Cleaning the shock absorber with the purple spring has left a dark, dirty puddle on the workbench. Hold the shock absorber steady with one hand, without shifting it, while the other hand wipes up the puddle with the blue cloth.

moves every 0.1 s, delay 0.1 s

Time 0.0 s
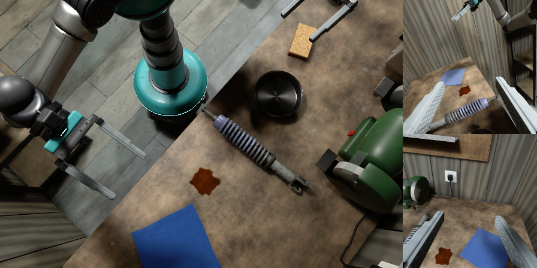C578 R464657261576538447442501418080e392695307 L550671344426526438442522578080e562690429

hold
R501504498 L499503497501497501500
R502510494501501501500 L497507493503493501500
R503517490502502502500 L494513488505489502500
R503522487503503503500 L493517485506486503500
R504525486503503503500 L493519483506485504500
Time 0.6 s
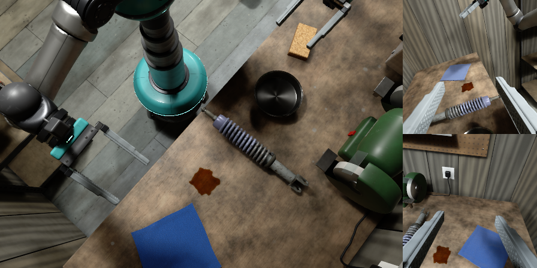C578 R465663258574540446441502420080e392697307 L548675340434528430432516571080e561692432

R504525486503504503500 L493518483506484504500
R504525486503504503500 L492519483507483503500
R504525486503503503500 L493519484507483503500
R504525486503503503500 L493519484506484504500
R504524486503503503500 L493519484506484504500
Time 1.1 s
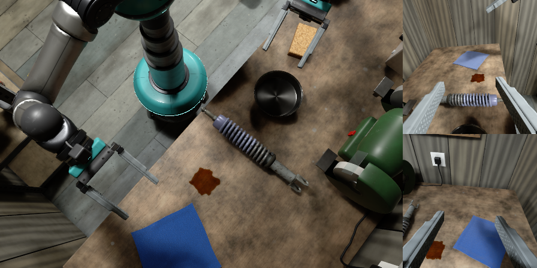C578 R468677250568548444436503423080e392700309 L544685331455534417413504549080e559695440

R504525486503503503500 L493519485507484504500
R504525486502503503500 L493518485507483503500
R504525486503503503500 L493519485507483503500
R504524486503504503500 L493519485506484504500
R504524486503504503500 L494519485506484504500
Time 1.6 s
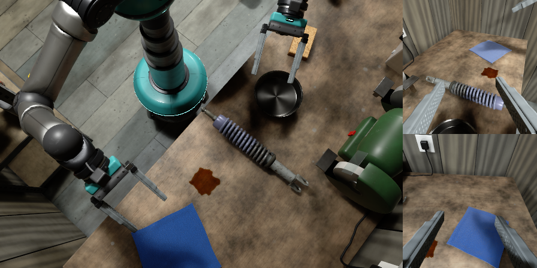C578 R470690243562555444431503427080e393701309 L539696323479543412402493520080e560695439

R504525486503503503500 L495519486507483504500
R503524486502503503500 L494519486507483504500
R503524486502503503500 L494519486506483504500
R504524486503503503500 L494519486506483503500
R504525486503503503500 L493520486507483503500
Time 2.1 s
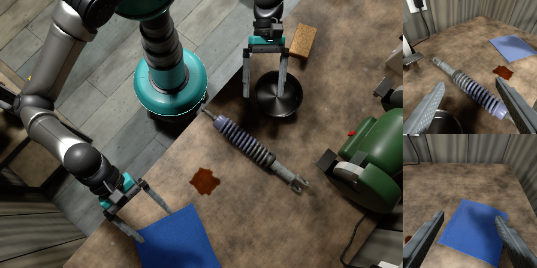C578 R472703236556560443427502431080e394699308 L536705316500552414401486492080e557701425

R504525486503503503500 L493520486507483504500
R504525486503504503500 L493519487507483504500
R504524486503504503500 L493519487507483504500
R504524486503503503500 L492519487507483503500
R503524486503503503500 L492520488507484503500e484500468
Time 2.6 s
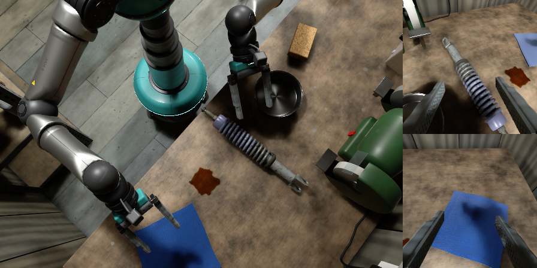C578 R474718227547568443423501437080e397698304 L532717307523564427412483457080e550707406

R503525487503503503500 L492520488506484504500e487493469
R504525487503503502500 L492519488506484504500e487490469
R504525486503503503500 L490519488507484504500e484489468
R503522487502503503500 L491517489506486503500e485488472
R503518490502503502500 L493514492505488502500e488487478
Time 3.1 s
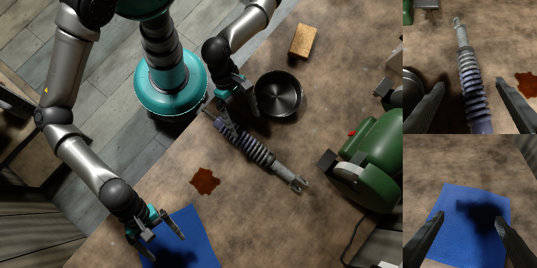C578 R476730221541573445420501441080e406701301 L527726301537573443428484433080e542704389

R502511495 L496508495503493502500e493491486
R501504498 L498503498501497501500e498496495
R500501500
hold
hold
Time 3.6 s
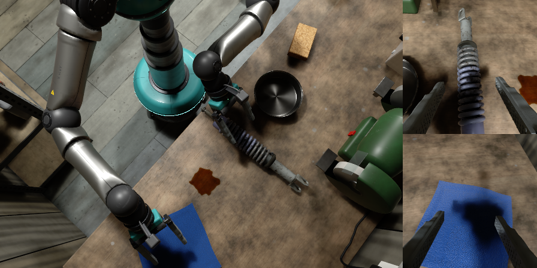C578 R477735218538574445418500443080e410702300 L525730299542577452437486423080e538700382

R501505498 L501506498
R503514496 L502515496e503497501
R505522494 L503522494e505492500
R505525493 L505525493e505491499
R505526494 L505527493e504490498
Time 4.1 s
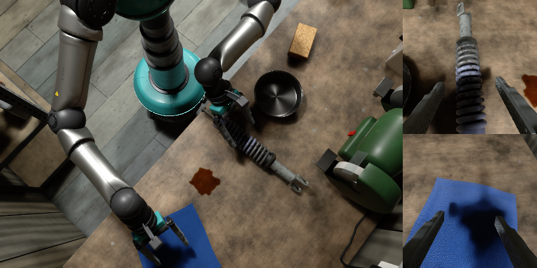C578 R478741216538575446418501443080e413704301 L526736297542577452437486424080e539699382

R504527495 L504527494e502491497
R502524497 L503523494e500495498
R501517499 L502516496e498500498
R500509499 L501509498
hold
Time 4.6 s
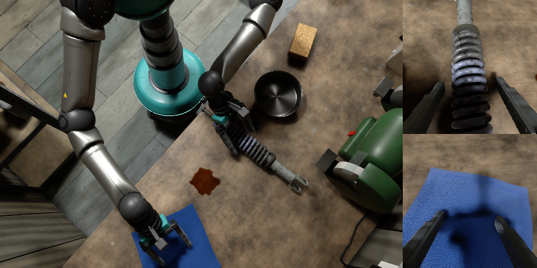C578 R480752214539574445418500443080e417708302 L528749294542577452437486423080e539696380

R499507500501500501500
R499507501
hold
hold
hold
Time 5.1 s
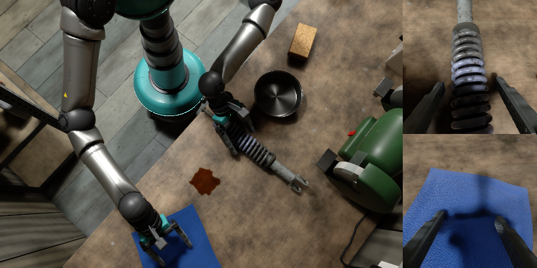C578 R480752214539573444418500443080e417709302 L528749294542577451437486424080e539696380

hold
L501501499
hold
hold
R499507501501500501460 L500500499500500500460
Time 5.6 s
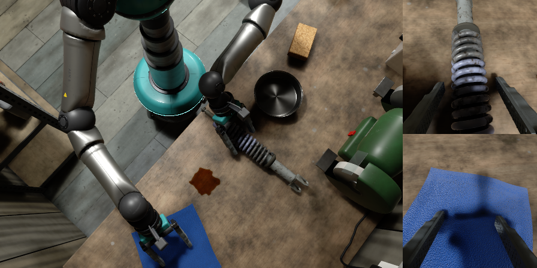C578 R480752214539573444418500443080e417709302 L529750294542577451437486424080e539696381

R499507501501500501490 L500500499500500500460
R499507501502500501490 L500500499500500500460
R499507501502500501490 L500500499500500500460
R499507501502500501490 L500500499500500500460
R499507502501500501490 L500500499500500500490
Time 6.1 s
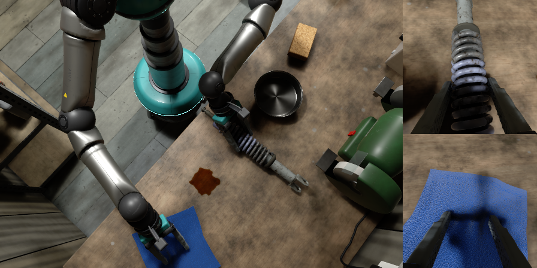C578 R480752214539573444418500443056e418709302 L529749294542577451437486424056e539696381

R499507502501500501490 L500500499500500500490
R499507501502500501490 L500500499500500500490
R499507501502500501490
R499507502502500501490
R499507502501500501490
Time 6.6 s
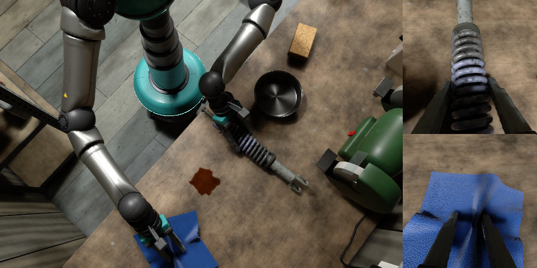C578 R480752214539573444418500442033e418709302 L529749294542577451437486424056e539696381

R499507501501501501490
R499507501502501501490
R499507502502500501490
R499507502502500501491
R499507501502500501494
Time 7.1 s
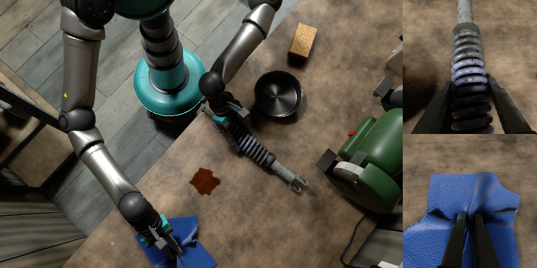C578 R480752214539573444418500443010e417709302 L529749294542577451437486424056e539696381

R499507501502500501495
R499507502
hold
hold
R500497504502498501500
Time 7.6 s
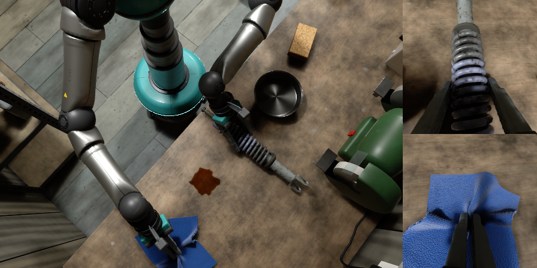C578 R480752214539573444418500443006e418709302 L529749294542577452437486424056e539696381

R501485507502496502500
R502467509501495501500
R504456512501494501500
R506456519501493501500
R509463528501492501500
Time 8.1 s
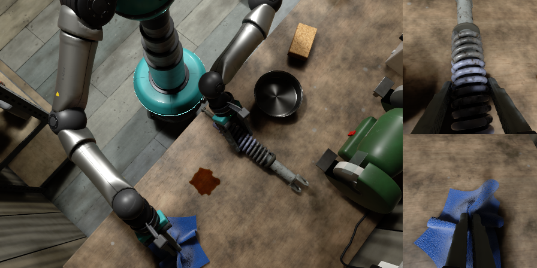C578 R481738219542575449423499436006e414704300 L529749294542577452437486423056e539696381

R512476537502492501500
R514489544502492501500
R515499548501492501500
R515504548501492501500
R516506548502492501500e493506507
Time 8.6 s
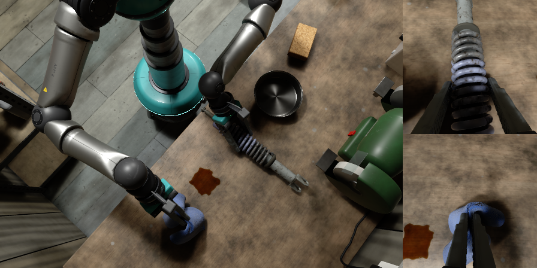C578 R488729241547577456433499426006e405700301 L529749294542577452437486423056e539696380

R516507548502492501500e496508506
R515507548501492501500
R514507547501492501500
R513506540501493501500
R510505531501495501500
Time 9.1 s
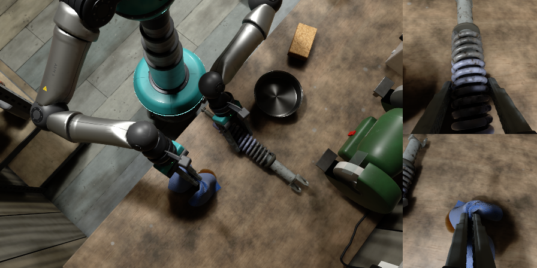C578 R496732267551579465444499417006e402703304 L529749294542577452437486423056e539696380

R505502517501497500500
R501501505
hold
hold
hold
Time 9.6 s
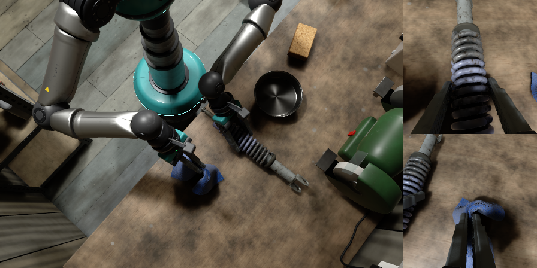C578 R498733273552579467446500416006e403704305 L529749294542577452437486423056e539696380

hold
R498511508
R496524516
R496534516
R497536511
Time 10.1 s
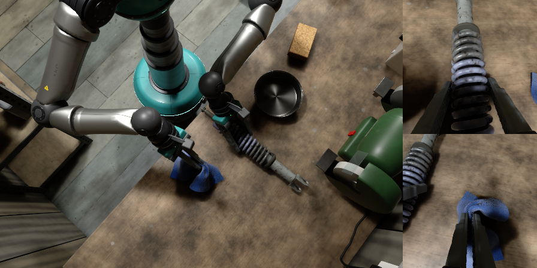C578 R496740277552579467446500416006e401706307 L529749294542577452437486423056e539696380

R498532506
R501522501
R508513494
R515508486
R524507479
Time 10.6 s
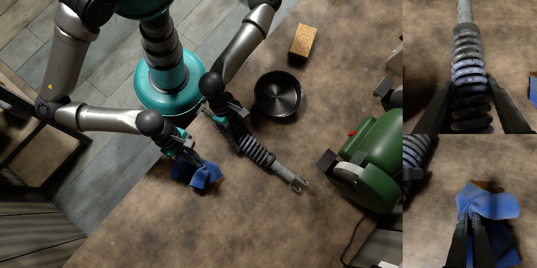C578 R498750278553578466446500416006e400712312 L529749294542577452437486423056e539696380

R528506476
R530506475
R529506474
R521506472
R510506473
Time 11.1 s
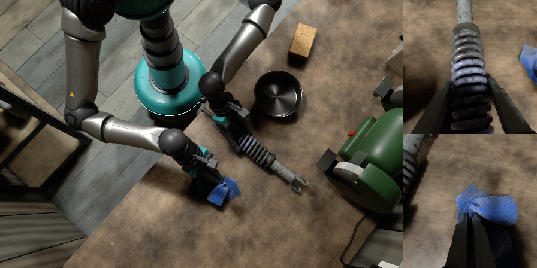C578 R513750265553578467447500415006e417716307 L529749294542577452437486423056e539696380

R492506483
R477506497
R468507510501500502500
R466507521
R467507526
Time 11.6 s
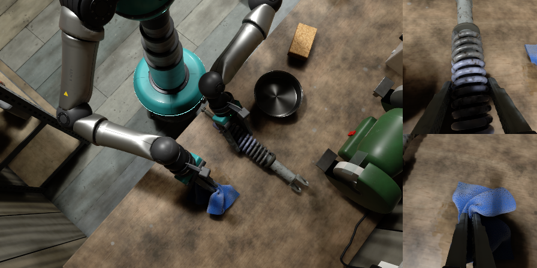C578 R507750261553578467447500415006e414713306 L529749294542577452437486423056e539696380

R468507525
R467507518
R469507508
R483507492
R499506479
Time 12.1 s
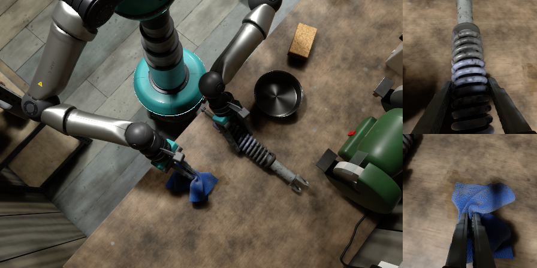C578 R490750270553578467447500415006e395705311 L529749294542577452437486423056e539696380

R513506472
R523507472
R529506473
R530506475
R527506478
